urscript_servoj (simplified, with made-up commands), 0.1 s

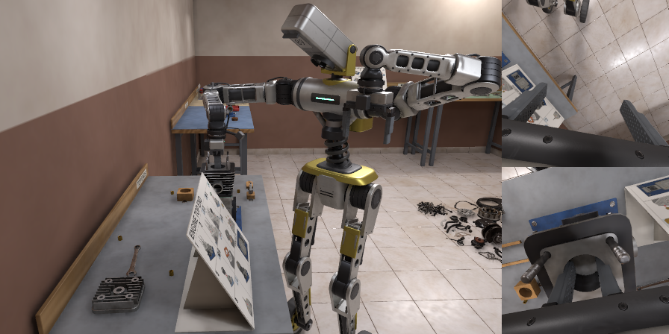R joints 84 58 -91 111 -95 86 -81, 412 -244 984, 0 0 -100, 71 70 0, 31. L joints 144 65 -119 121 -61 97 -128, 330 269 1182, 0 0 -100, 0 100 0, 110. Torso joints 480. Base. Camera 1298 727 1431, -70 -64 -32, -68 74 0
right: servoj([1.4678, 1.0038, -1.5834, 1.9325, -1.6551, 1.4957, -1.4173])
right: rq_move(184)
left: servoj([2.5138, 1.1280, -2.0754, 2.1068, -1.0662, 1.7014, -2.2309])
left: rq_move(0)
set_torso([0.480])
set_base([0.000, 0.000, 0.0000])

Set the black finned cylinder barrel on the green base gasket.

right: servoj([1.4589, 1.0089, -1.5856, 1.9375, -1.6609, 1.4793, -1.4169])
right: rq_move(207)
left: servoj([2.5148, 1.1272, -2.0745, 2.1055, -1.0647, 1.7029, -2.2310])
set_base([0.000, 0.000, 0.0002])
